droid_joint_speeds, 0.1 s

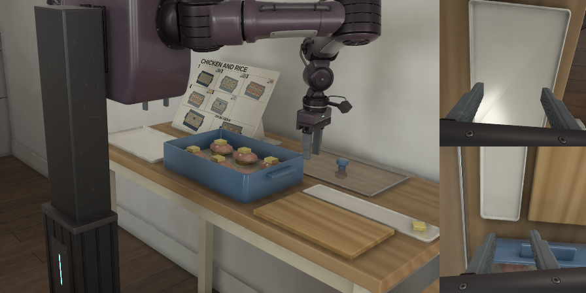R joints 97 52 -113 105 -71 -1 44, 454 -243 121, 0 0 -100, -99 -16 0, 44. L joints 117 78 -128 120 -77 -1 -141, 374 351 153, 0 0 -100, -100 1 0, 76. Torso joints 858. Base. Camera -621 -1003 560, 66 68 -31, 73 -69 2

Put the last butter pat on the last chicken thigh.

[0.29, 0.45, -0.30, -0.19, 0.05, 0.12, -0.95, 0.60, 0.04, 0.01, 0.02, 0.02, -0.06, 0.03, 0.01, 0.31, -0.018, 0.000, 0.000, 0.00]
